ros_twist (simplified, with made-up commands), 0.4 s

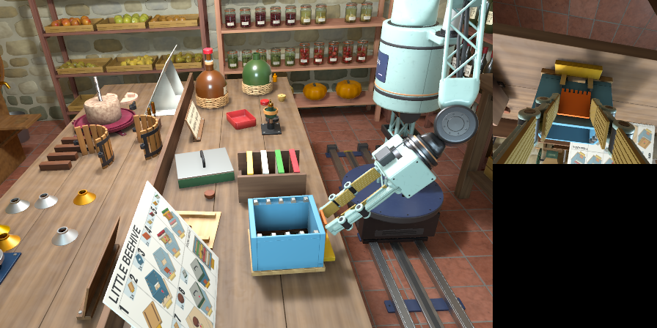R 517 891 102, 74 3 -67, -4 100 0, 55. Base. Camera 717 1647 706, 1 -86 -50, -100 1 -4

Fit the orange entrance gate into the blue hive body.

twist: {linear: {x: 0.015, y: 0.001, z: -0.018}, angular: {x: 0.00, y: 0.00, z: 0.00}}
gripper: {position: 0.049}
cmd_vel: {linear: {x: 0.000, y: 0.000}, angular: {z: 0.000}}
